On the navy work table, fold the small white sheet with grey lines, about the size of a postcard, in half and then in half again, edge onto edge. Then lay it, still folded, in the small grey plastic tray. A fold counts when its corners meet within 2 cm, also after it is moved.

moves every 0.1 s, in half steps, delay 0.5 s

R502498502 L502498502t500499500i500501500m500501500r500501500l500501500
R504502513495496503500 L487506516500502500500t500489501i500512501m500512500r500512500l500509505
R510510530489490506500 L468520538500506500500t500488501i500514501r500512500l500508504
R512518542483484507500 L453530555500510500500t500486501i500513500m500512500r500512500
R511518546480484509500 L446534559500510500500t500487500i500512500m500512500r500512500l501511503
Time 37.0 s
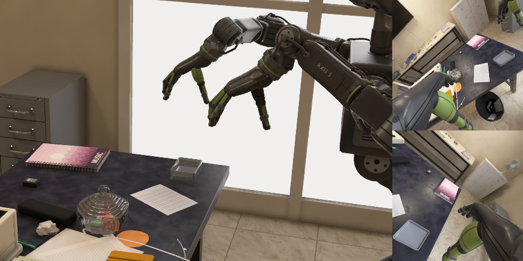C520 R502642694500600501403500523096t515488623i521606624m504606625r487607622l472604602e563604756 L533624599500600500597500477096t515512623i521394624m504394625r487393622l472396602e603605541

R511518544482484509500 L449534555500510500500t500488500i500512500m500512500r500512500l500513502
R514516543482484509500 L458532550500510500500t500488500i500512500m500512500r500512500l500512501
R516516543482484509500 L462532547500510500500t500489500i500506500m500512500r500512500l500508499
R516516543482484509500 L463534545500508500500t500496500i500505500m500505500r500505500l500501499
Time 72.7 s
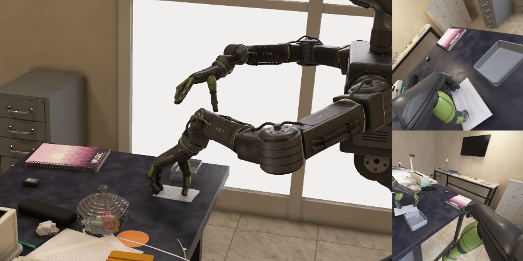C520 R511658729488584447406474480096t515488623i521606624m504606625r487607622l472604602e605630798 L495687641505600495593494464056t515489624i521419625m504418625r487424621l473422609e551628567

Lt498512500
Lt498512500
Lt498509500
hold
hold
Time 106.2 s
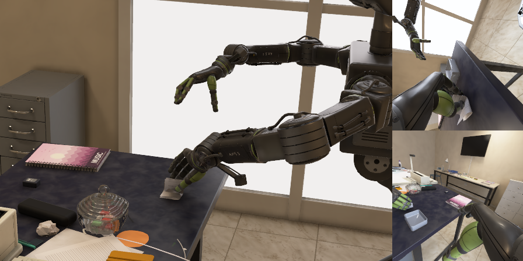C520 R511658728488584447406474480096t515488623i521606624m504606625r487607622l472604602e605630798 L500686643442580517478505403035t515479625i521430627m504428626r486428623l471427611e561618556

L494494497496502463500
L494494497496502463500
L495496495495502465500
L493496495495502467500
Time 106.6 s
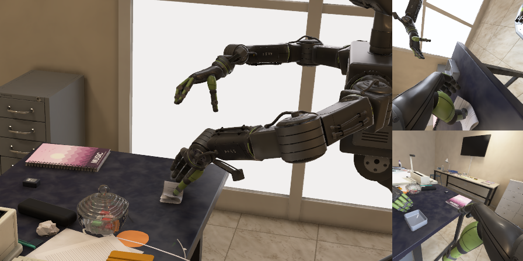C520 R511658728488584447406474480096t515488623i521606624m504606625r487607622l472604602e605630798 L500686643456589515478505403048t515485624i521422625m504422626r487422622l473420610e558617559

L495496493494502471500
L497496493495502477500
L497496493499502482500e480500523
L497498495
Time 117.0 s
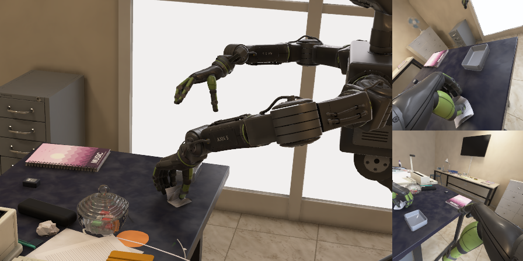C520 R511658728488584447406474480096t515488623i521606624m504606625r487607622l472604602e605630798 L498687637498599510562509422022t515473625i521436625m504436625r487436621l472434609e557610560

L504490499t500498500e507508493
L504486499494498501500e502498498
L504484499488498500500e498498502
L504484501488498500500
L502488500490498498500
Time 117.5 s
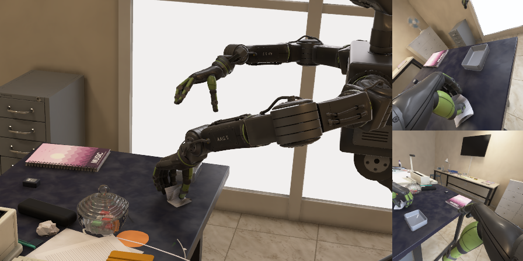C520 R510658729488584447406474480096t515488623i521606624m504606625r487607622l472604602e605630798 L498686637499599510562509422021t515472625i521436625m504436625r487436621l472434609e558612560

hold
hold
hold
hold
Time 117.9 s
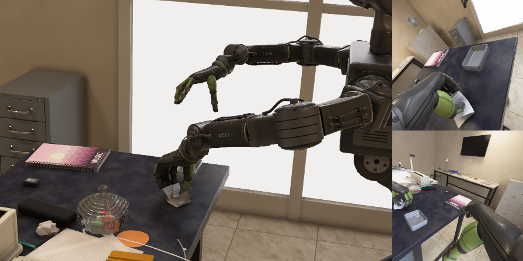C520 R511658728488584447406474480096t515488623i521606624m504606625r487607622l472604602e605629798 L499684637499600505563504422020t515470624i521436625m504436625r487436621l472434609e558611559

hold
Lt500502500i500499501m500498500r500498500l500498500
L505496497500496500500t500512500i500488501m500488500r500489500l500488500
L505494495502494500500i500489500
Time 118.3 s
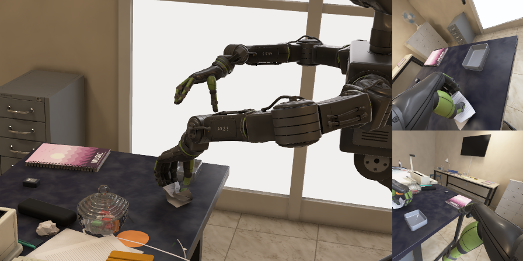C520 R511658729488584447406474480096t515488623i521606624m504606625r487607622l472604602e605630798 L499683637499600501563502422020t515470624i521436625m504436625r487436621l472434609e557611560

L505494495502494498500m500492500r500491500
L505496495502494498500
L507498497500492498500
L507498497500492498500
L507496497502494498500
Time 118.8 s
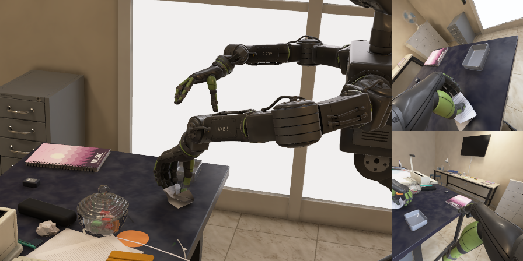C520 R511658729488584447406474480096t515488623i521606624m504606625r487607622l472604602e605630798 L499683636499600502564502424033t515477625i521429626m504429625r487430621l472427609e558611559

L505496495502494500500
L505496497
hold
hold
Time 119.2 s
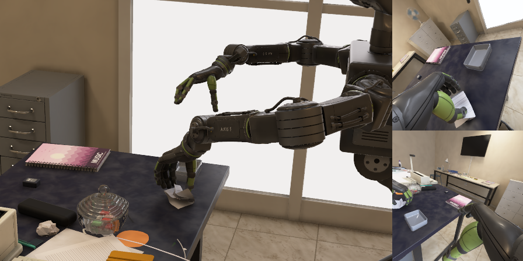C520 R511658728488584447406474480096t515488623i521606624m504606625r487607622l472604602e605630798 L500683635501600503568502427043t515482624i521425625m504424625r487424621l472422609e559611558

hold
hold
L502498498501504496500t500505500i500494500m500494500r500495500l500494500
L505498497503510496500t500509500i500491500m500491500r500491500l501493500
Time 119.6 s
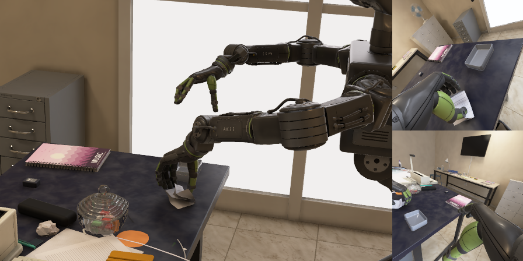C520 R511658728488584447406474480096t515488623i521606624m504606625r487607622l472604602e605630798 L501682634501600504571502429043t515482624i521424625m504424625r487424621l472422609e560611557

L505498497504512499500
L505500497504514501500
L504502499506514503500l500498500
L504504499507514507500
L503506496511512510500l499498500
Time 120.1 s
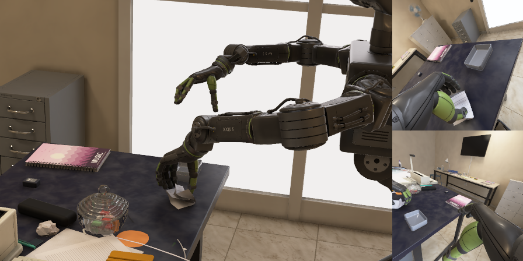C520 R511658729488584447406474480096t515488623i521606624m504606625r487607622l472604602e605630798 L501682634503600505567502426055t515488625i521418625m504418625r487417621l473416609e560611557

L501508496513510510500
L498508498515506508500
L498508498513502508500
L498506498507500505500
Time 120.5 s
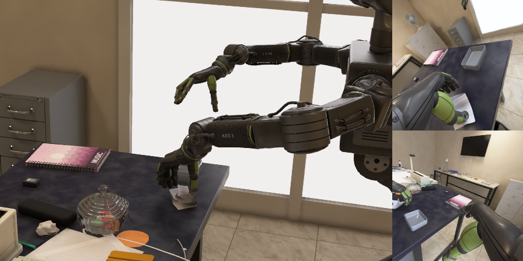C520 R511658728488584447406474480096t515488623i521606624m504606625r487607622l472604602e605630798 L502683634501600508560506421060t515491624i521416625m504416625r487415621l473414609e562613556

L498504498505500505500
L500504498
hold
hold
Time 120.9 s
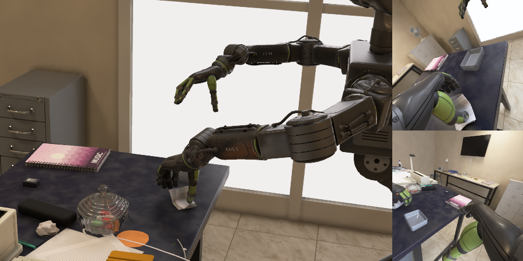C520 R511658728488584447406474480096t515488623i521606624m504606625r487607622l472604602e605630798 L501685634495598518556518419060t515491624i521416625m504416625r487415621l472413609e565616554

Lt500501500
hold
hold
L502502498499500496500t500495500i500506500m500506500r500506500l500507500
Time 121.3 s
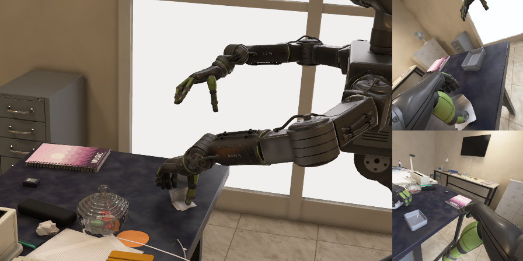C520 R510658729488584447406474480096t515488623i521606624m504606625r487607622l472604602e605630798 L500686633493598520555521419060t515491624i521416625m504416625r487415621l472413609e565617553

L505502495499502494500t500488500i500512500m500512500r500512500l500513500
L507502495501506496500t500488500i500512500m500512500r500512500l500512500
L507500495t500489500i500512500m500512500r500512500l500512500
L505500495502504500500t500491500i500505500m500505500r500505500l500505500
L507500495502504500500t500498500i500505500m500505500r500505500l500504500
L507498495504506503500t500497500
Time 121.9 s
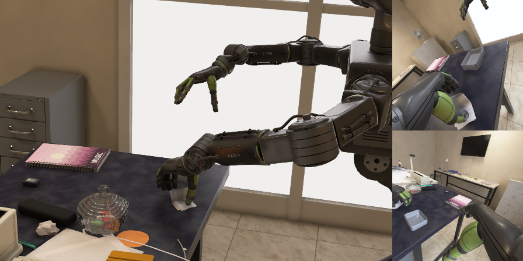C520 R511658728488584447406474480096t515488623i521606624m504606625r487607622l472604602e605630798 L501686633495598520555519419050t515486624i521421625m504421625r487421621l472420609e565617554

L507498493505506505500t500496499i500504500r500507500l500506500
L507500491507504505500t501484496i500508498m500505499r500506500
L507498493510504504500t502479494i499511497m500507498r500506500l501505500
L507498495510504504500t501487496i499507498m500505498l501504500
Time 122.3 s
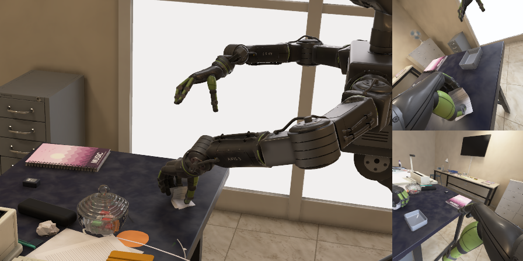C520 R511658728488584447406474480096t515488623i521606624m504606625r487607622l472604602e605630798 L502686632497598521553519417027t515474624i521432625m504432625r487431621l472430609e566619553

L507498493511502506500t500498500i500502500m500502500r500503500l500504500
L507498493511500508500t499504502i500500501r500503500
L505498495511498508500t499505502i500500501r500503500l500502500
Lt499505501r500503500l500502500
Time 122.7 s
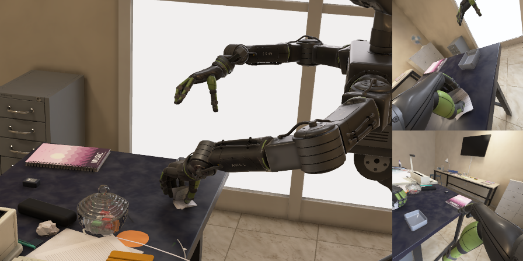C520 R511658728488584447406474480096t515488623i521606624m504606625r487607622l472604602e605630798 L503686630494596526549525416007t516461621i521440624m504437624r487438621l472436609e569620551

L502498498t500504501m500501500r500503500l500503500
Lt500503501l500502500
L502498500t500503501i500499500
Lm500500501
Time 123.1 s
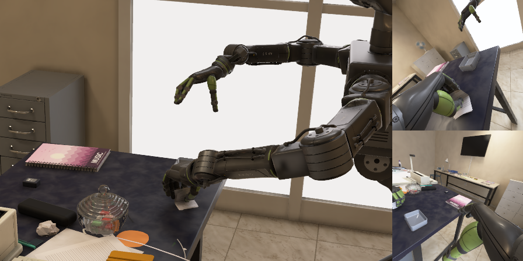C520 R511658728488584447406474480096t515488623i521606624m504606625r487607622l472604602e605630798 L504686629490594533547534419007t516462622i521440625m504439624r487441622l472440609e572623549

hold
L504498503t500502501
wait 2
Lr500501500l500501500
hold
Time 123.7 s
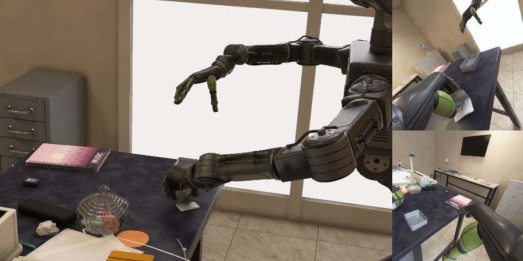C520 R511658728488584447406474480096t515488623i521606624m504606625r487607622l472604602e605630798 L504686629489593534547535419011t515465623i521440625m504440625r487444622l472442609e573623549

hold
Li500493500m500494499r501494499l500493500
Li500489502m501493500r502494500l499489502
Li500487503m501487504r502487504l499488501
Li500487501m500487503r501487503l500488501
Li500487501m500487503r500487503l501488500
Li500487500m500486502r500487502l501488499
Li500487499m500486501r499487501l502488498
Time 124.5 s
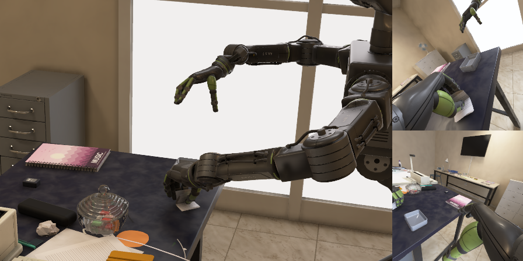C520 R511658728488584447406474480096t515488623i521606624m504606625r487607622l472604602e605630798 L504686629489593534547535419016t515466624i521434625m504435625r488441621l472437610e573623549

Li500487498m500486500r499487500l502488497
Li501487498m500488499r499486499l501488497
Li501489498m500488498r500486499l500489496
Li500492499m500489498r500486498l499489496
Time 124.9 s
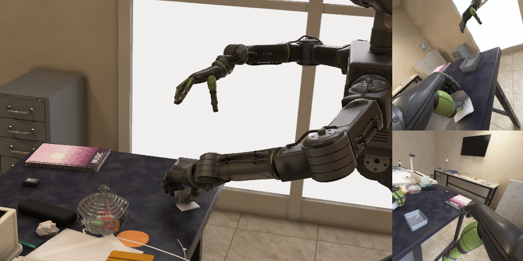C520 R511658728488584447406474480096t515488623i521606624m504606625r487607622l472604602e605630798 L504686629489593534547535419033t515466624i521416628m505419629r489424626l472422611e573623549

Li500494498m500490497r499488497l498490495
Li500494498m500490497r499490497l498492496
L504494503498502500500i501493497m500492497r499490496l498494497
L506488503494502497500i500493497r500492497l499498499
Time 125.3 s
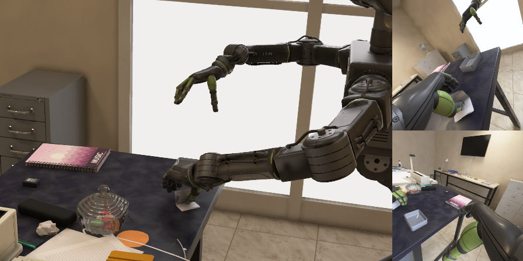C520 R511658728488584447406474480096t515488623i521606624m504606625r487607622l472604602e605630798 L504686629489593534547535419048t515466624i521402626m504404629r488409626l474408607e573623549

L510484504489502494500i500493497l500498499
L512482504485500494500
L514480502485500492500
L514484498485500492500
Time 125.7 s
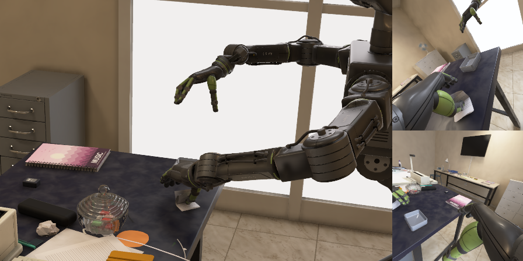C520 R511658728488584447406474480096t515488623i521606624m504606625r487607622l472604602e605630798 L504686629490594534547535419058t515466624i521396625m504390626r487394622l471396602e573622549

L515490492485500492500
L514494488487500494500
L510496489492500497500
hold
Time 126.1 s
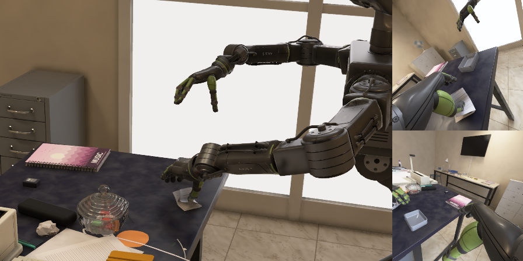C520 R511658728488584447406474480096t515488623i521606624m504606625r487607622l472604602e605630798 L506683629494596526547526416063t515467624i521391623m504387624r487387620l471393600e572620549

hold
L502498500
L504498501498498500500
L510498498498494498500
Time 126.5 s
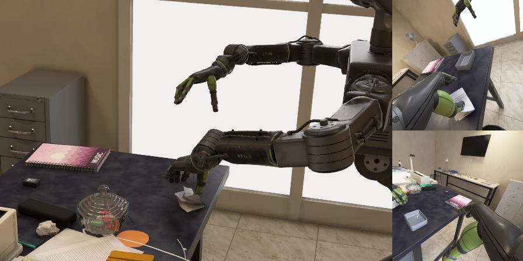C520 R511658728488584447406474480096t515488623i521606624m504606625r487607622l472604602e605630798 L509682627499599516549515414063t515467624i521391623m504387624r487387620l471393600e572618549

L515500496496492497500
L513502496498492500500
L510504498500494500500
L507508497
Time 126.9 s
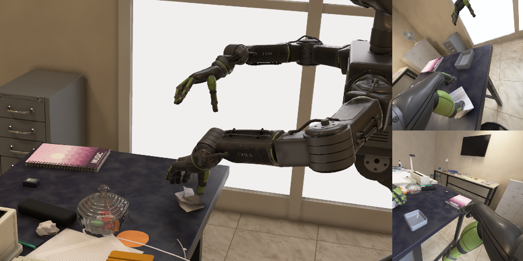C520 R510658728488584447406474480096t515488623i521606624m504606625r487607622l472604602e605630798 L509682627499599515549514414063t515467624i521391623m504387624r487387620l471393600e573618549

L503510496502500502500
L498510498
L496512501
L495512503
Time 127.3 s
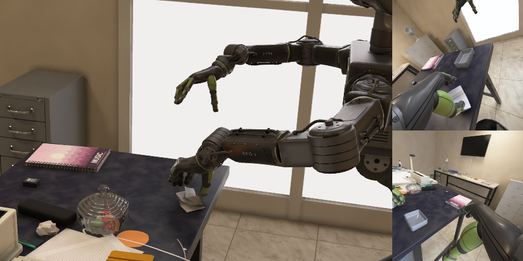C520 R511658728488584447406474480096t515488623i521606624m504606625r487607622l472604602e605630798 L512683626500599514554512417063t515467624i521391623m504387624r487387620l471393600e575618548

L497510504
L500506502
L500502502e494494501
L497502506e489494504
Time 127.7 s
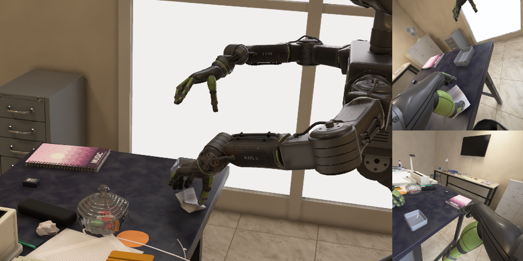C520 R511658728488584447406474480096t515488623i521606624m504606625r487607622l472604602e605630798 L511686625499599515554513417063t515467624i521391623m504387624r487387620l471393600e574619548

L490502513e483496507
L485502518
L480500523
L476500525
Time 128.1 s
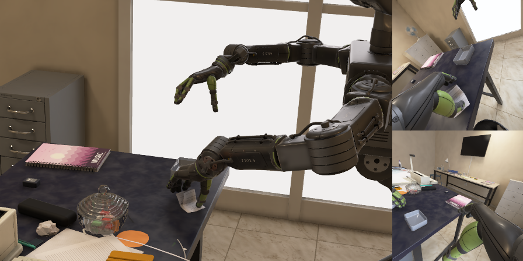C520 R511658728488584447406474480096t515488623i521606624m504606625r487607622l472604602e605629798 L510687626499599515554513417063t516467624i521391623m504387624r487387620l471393600e573618549

L474502526
L476502525
L482500522
L488500514
